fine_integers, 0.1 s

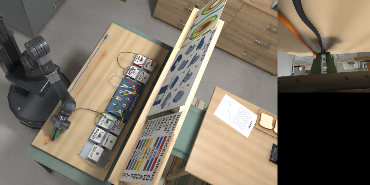R 459 -380 35, -1 -82 -58, 100 -1 -1, 11. Base. Camera 859 -644 1667, -4 43 -90, 90 41 16
45925,-37957,3534,16493,16450,-8612,1083,0,0,0

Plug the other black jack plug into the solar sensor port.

46081,-37955,4252,16563,16426,-8584,0,1,-4,-3
